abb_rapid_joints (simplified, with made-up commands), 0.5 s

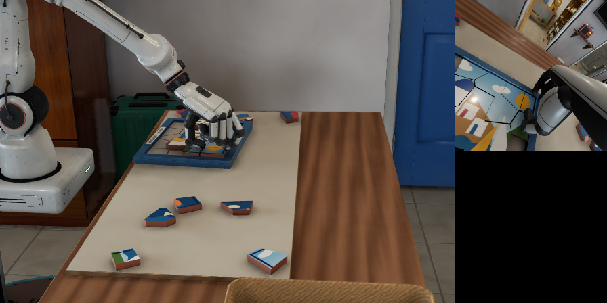R joints 0 -4 129 -26 22 23, 585 -1 43, 0 0 -100, 98 -18 0, 27, tips 23 33 155, 23 101 157, 9 62 105, -14 57 94, -30 55 85. Torso joints 385. Base. Camera 847 -1635 697, -13 92 -37, 99 12 -3
MoveAbsJ [-0.3,-3.6,128.6,-26.0,21.5,22.6], v10, fine, tool0;
g_MoveTo 27.2;
Set_thumb [23.3,32.7,155.0];
Set_index [23.4,100.8,156.8];
Set_middle [9.1,61.6,105.4];
Set_ring [-14.0,57.2,93.8];
Set_little [-30.4,55.2,84.8];
Set_torso [384.6];
Set_base [0.0,0.0,0.0];

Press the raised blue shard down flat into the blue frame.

MoveAbsJ [-0.3,-3.8,128.8,-26.0,21.7,22.5], v10, fine, tool0;
g_MoveTo 30.8;
Set_thumb [22.3,29.7,158.0];
Set_index [22.5,102.8,159.8];
Set_middle [9.1,61.6,105.2];
Set_ring [-14.1,57.3,93.4];
Set_little [-29.8,55.3,84.5];
